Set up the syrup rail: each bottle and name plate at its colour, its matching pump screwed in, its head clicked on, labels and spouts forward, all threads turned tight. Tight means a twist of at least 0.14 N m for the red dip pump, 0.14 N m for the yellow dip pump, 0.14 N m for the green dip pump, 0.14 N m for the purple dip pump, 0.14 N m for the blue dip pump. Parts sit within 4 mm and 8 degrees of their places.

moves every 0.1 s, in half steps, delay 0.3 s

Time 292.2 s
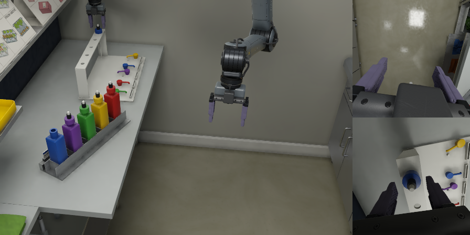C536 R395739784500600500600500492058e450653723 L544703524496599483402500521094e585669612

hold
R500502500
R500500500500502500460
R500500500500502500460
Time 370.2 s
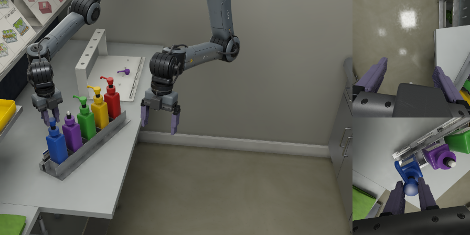C536 R387732560500600500575500566029e414653637 L489703515493599484408500540094e546669593

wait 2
R500500498
R500504498
R500504500
R498502500500500500516
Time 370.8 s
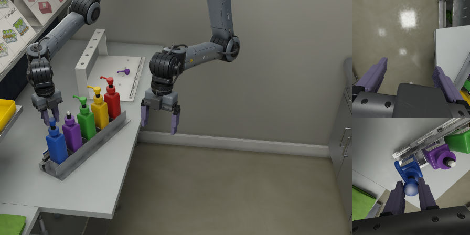C536 R386732560500600500575500566029e414653637 L489703515493599484408500540094e546669593

hold
hold
hold
hold
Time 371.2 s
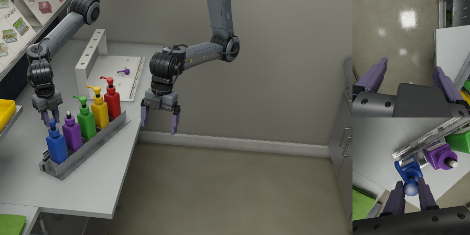C536 R386733560500600500575500566029e413652637 L489703515493599484408500540094e546669593

hold
R502498500
R502482500
R502466504500504500504
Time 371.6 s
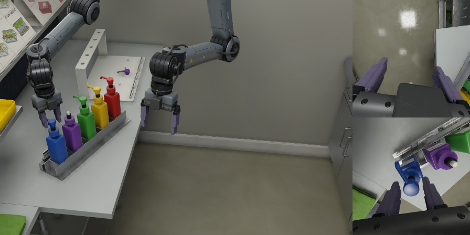C536 R386733560500600500575500566045e413652637 L489703515493599484408500540094e546669593

R504464518500518500500
R511472540500532500500
R517480568500536500500
R521486590502536500500
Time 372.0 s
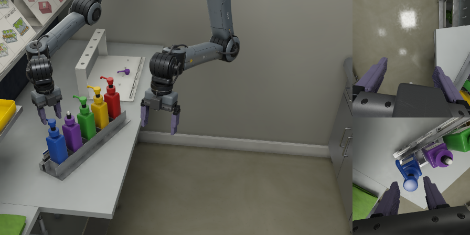C536 R387728561500600500578500563049e414653638 L488703515493599484408500540094e546669593

R523494604502534500500
R524500610502532500500
R526504612502530500500
R528506610502530500500
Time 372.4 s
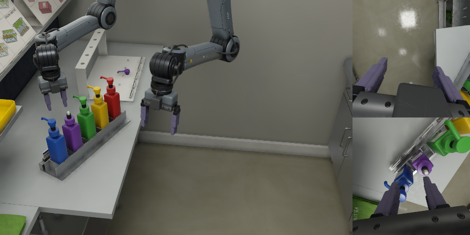C536 R390724576500600500591500541049e427663648 L489703515493599484409500540094e546669593

R528508610500530500500
R526510608500528500500
R526512608502528500500
R526514606502528498500
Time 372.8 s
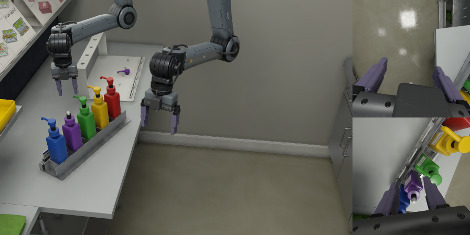C536 R396724600500600500598500518049e446670664 L489703515493599484409500540094e546669593

R525516606500530498500
R527520606500530500500
R527522606502530500500
R525524606502530500500
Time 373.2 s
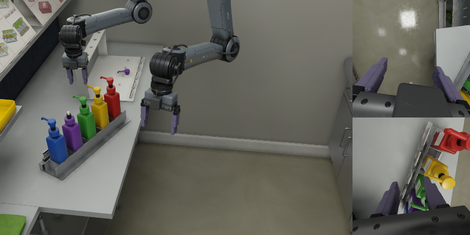C536 R402727624500600500600500497049e462670678 L489703515493599484409500540094e546669593

R525528602500530500500
R527532602500532500500e525466588
R527534602500532502500e519460594
R527534600500530500500e521454588
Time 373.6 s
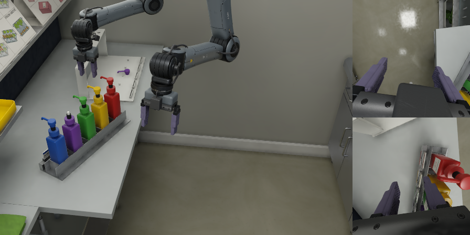C536 R407732647500600500596500474049e474665694 L489703515493599484409500540094e546669593

R529538600500530500500e527452570
R529538598500530500500e529452558
R529540600500530500500e531458542
R529540598500530500500e530464528
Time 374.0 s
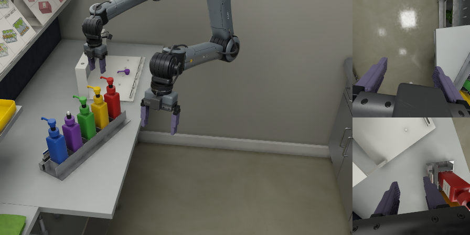C536 R414739669500600500587500451049e479656713 L489703515493599484409500540094e546669593

R529540598500530500500e530470518
R529538598500528500500
R531538600500528502500
R531538600500528502500
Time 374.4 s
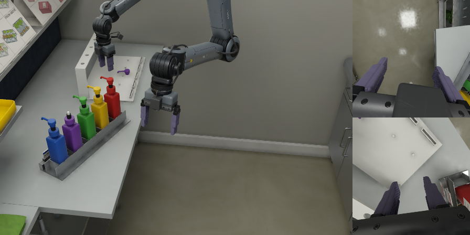C536 R420748691501600500574500432049e485647722 L489703515493599484408500540094e546668593

R531536598500528500500
R527536598500530500500
R529538600500532500500
R529540596500532500500
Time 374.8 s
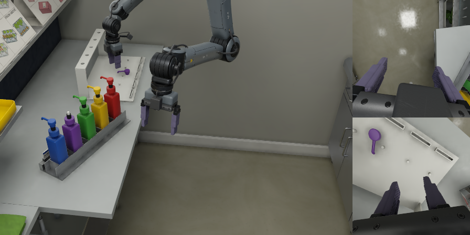C536 R427757713500600500557500418049e490642724 L489703515493599484408500540094e546669593

R525542586502534500500
R521544572502536500500
R513540546500530500500
R506530522500524500500
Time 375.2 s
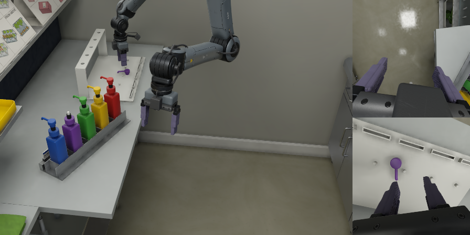C536 R433766735500600500535500406049e489643725 L489703515493599484409500540094e546669593

R502516506
R502506500
hold
hold
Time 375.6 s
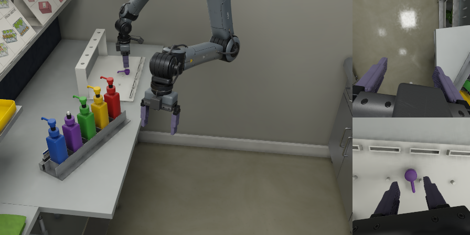C536 R436773743500600500515500401049e483647724 L489703515493599484408500540094e546669593

R502518502500502500500
R504536502500504500500
R502544500
R500542500
R500532500
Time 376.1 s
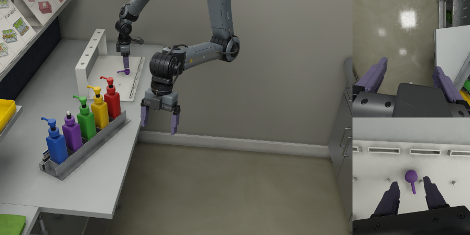C536 R436775744500600500514500401049e482648723 L489703515493599484409500540094e546668593

R500520500
R500510500
hold
hold
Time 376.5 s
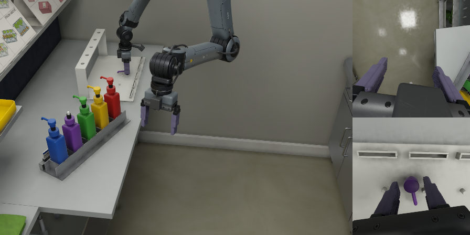C536 R436784744500600500513500401049e475653722 L489703515493599484408500540094e546669593

R500500500500500500460
R500500500500502500460
R500500500500500500460
hold
R500500500500500500460
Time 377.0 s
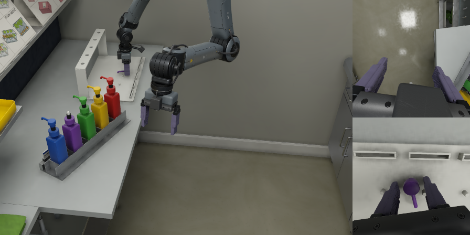C536 R436785744500600500513500401049e474654721 L489703515493599484409500540094e546669593

R500500500500500500470
hold
hold
hold
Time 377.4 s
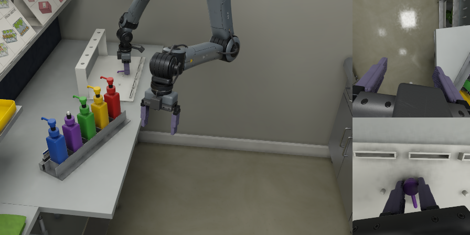C536 R436785744500600500513500401029e474654721 L489703515493599484408500540094e546669593

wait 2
R500476496500504500500
R496454488500506500500
R489444462500510500500
R479442432500514500500
R473446410500512500500e551496459
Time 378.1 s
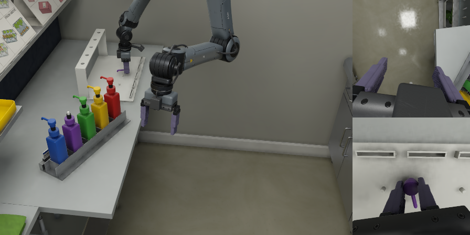C536 R436782743500600500511500401029e476653721 L488703515493599484408500540094e546669593

R471454406500512500500
R471458402500512500500
R471460400500510500500
R471460400500510500500
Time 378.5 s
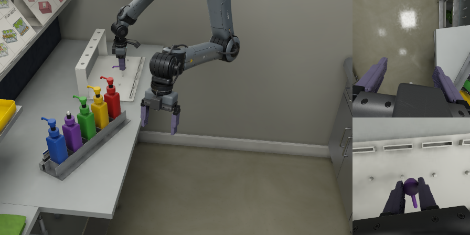C536 R432770728500600501503501400029e488649717 L489703515493599484408500540094e546669593

R469460400500510500500
R469460402500510500500e502504486
R471460402498510500500e496504494
R471460404498510500500e494510486
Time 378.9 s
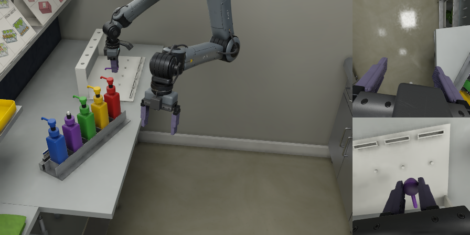C536 R425761706500600501495501400029e494650707 L489703515493598484408500540094e546669593

R471460400500510500500e486514494
R473458402500510500500e478514500
R473458406500510500500
R471458402500510500500
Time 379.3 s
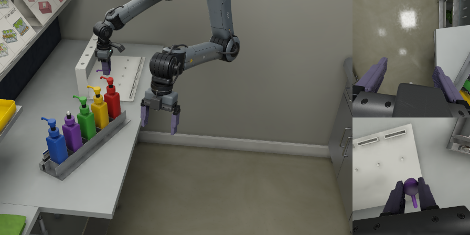C536 R419752685500600500487500401029e494652704 L489703515493599484408500540094e546668593

R471460402500510500500
R473460404500510500500
R473460402498510500500
R473462400498510500500
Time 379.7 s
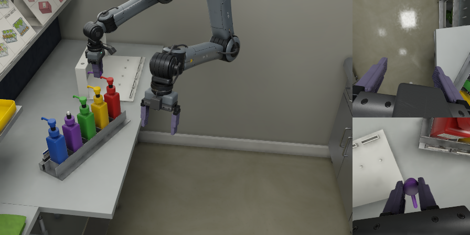C536 R412742663500600501479501402029e488656703 L489703515493598484408500540094e546668593

R475464400500510500500
R477466400500510500500
R477468398500510500500
R479472396500510500500
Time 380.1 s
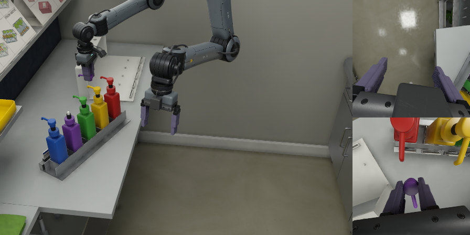C536 R406734642500600500471500404029e475662701 L489703515493598484408500540094e546668593

R480476394500510500500
R485482394498510498500
R486486392498510500500
R488490392500510500500
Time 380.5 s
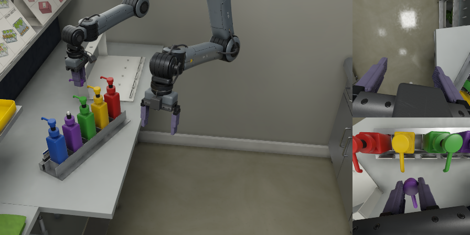C536 R401727619500600501464501407029e458669693 L489703515493598484408500540094e546668593

R488496394500510500500
R491504400498512500500
R493512412498512500500
R495518442498510500500
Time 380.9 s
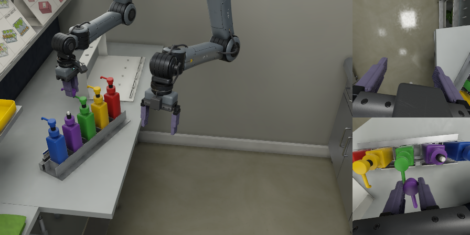C536 R398725596500600501457501410029e445671676 L489703515493598484408500540094e546668593

R500520470498508500500
R500514492
hold
hold
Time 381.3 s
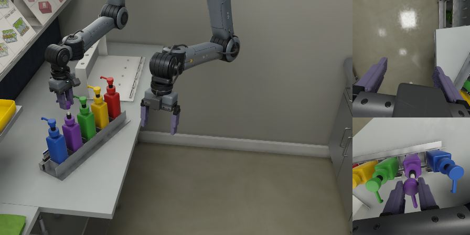C536 R397727579501600501449501414029e438668660 L489703515493598484408500540094e546668593

hold
R502508500
R504514498500500502500
R504518498
R502518500
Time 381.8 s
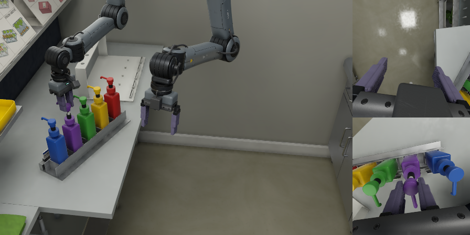C536 R397729579501600500448500414029e438668659 L489703515493599484408500540094e546668593

R502518500
R502522500
R502524500
R502524502
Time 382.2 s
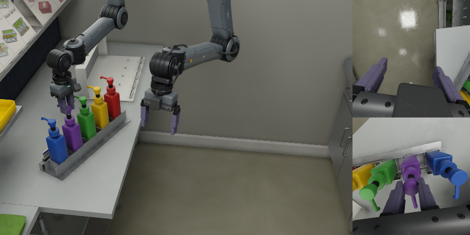C536 R397732578499600500448500414029e438668659 L488703515493599484409500540094e546668593

R504520502
hold
R504514502
R504506502
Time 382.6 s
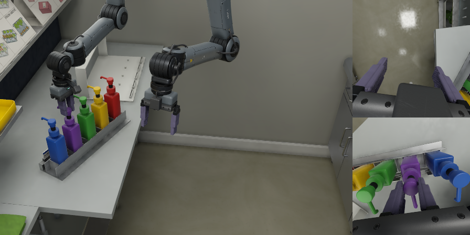C536 R397733578500600500448500414029e438668658 L488703515493598484409500540094e546668593

R504500502
R502494502
R500490500
R500488498
hold
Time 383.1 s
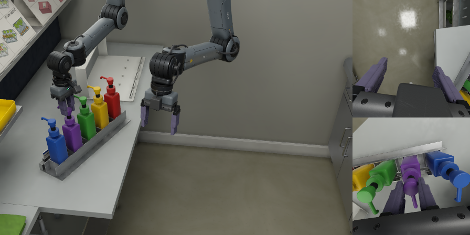C536 R398733578500600500448500414029e438668659 L489703515493599484408500540094e546669593

hold
hold
R498500500
R498504500
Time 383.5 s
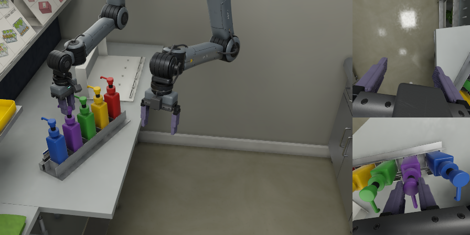C536 R398732578500600500448500414029e438668659 L489703515493599484408500540094e546669593

R500504498
R500502498500500500516
hold
hold
hold
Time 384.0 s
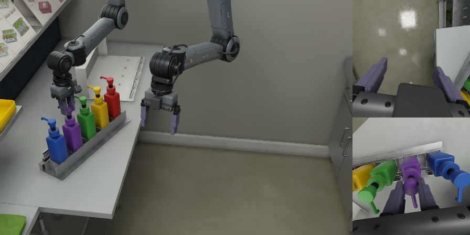C536 R398733578500600500448500414029e438668659 L489703515493599484408500540094e546668593

hold
hold
R500496500
R500470500
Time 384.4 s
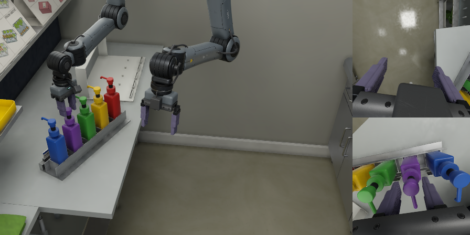C536 R398733578500600500448500414045e438668658 L489703515493599484408500540094e546668593

R502444502
R516432506
R534436510
R554452515
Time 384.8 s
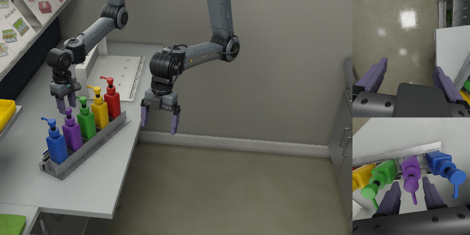C536 R398729578500600500448500414045e438668659 L489703515493599484408500540094e546668593

R566468519e520508532
R556480517
R536488509
R516496504
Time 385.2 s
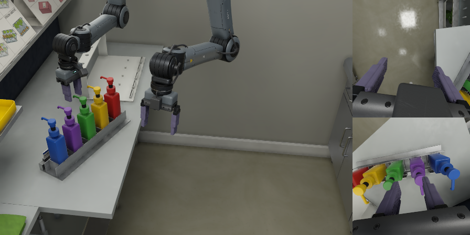C536 R407716581499600500448499414045e439669664 L488703515493599484409500540094e546668593

hold
hold
hold
hold
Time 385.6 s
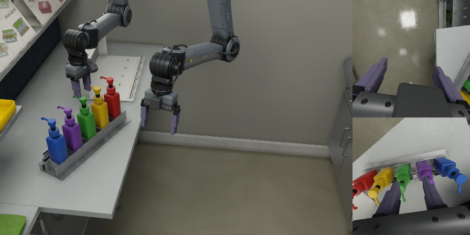C536 R414714583499600500448500414045e442670668 L489703515493599484408500540094e546669593

hold
hold
hold
hold
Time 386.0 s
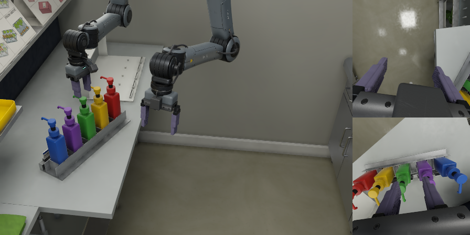C536 R413714583500600500448500414045e442670668 L489703515493599484408500540094e546669593

hold
hold
hold
hold
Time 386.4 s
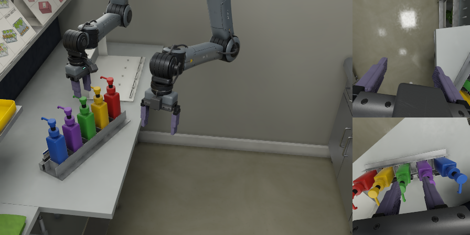C536 R413714583500600500448500414045e442670668 L489703515493599484408500540094e546669593

done
